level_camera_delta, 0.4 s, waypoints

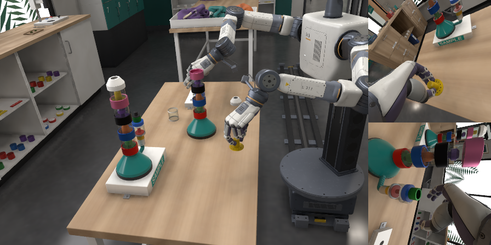R -17 565 1376, -54 73 43, -63 -1 -78, 62, tips 15 8 124, 24 85 125, 6 85 125, -10 40 66, -21 39 60. L 121 591 898, 0 100 0, 92 0 38, 14, tips 15 -33 124, 24 -62 125, 6 -62 125, -10 -41 57, -22 -41 51. Camera 756, -5 49 87, 99 10 0

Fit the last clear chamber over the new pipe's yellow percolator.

R461525503480519480501t500500500i500500500m500500500r500500499l500500500 L475434576500503500486t501489497i499507498m500506498r500498499l500499499
